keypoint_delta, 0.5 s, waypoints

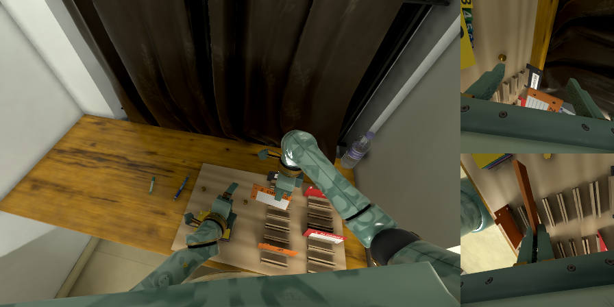R 157 610 286, -8 98 -20, 34 22 91, 4. L 4 636 285, 35 51 79, 18 -86 48, 96. Base. Camera 1541, 0 80 60, 100 0 0

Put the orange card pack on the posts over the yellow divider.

R454503525490493486489494476 L511506496507440496519461542
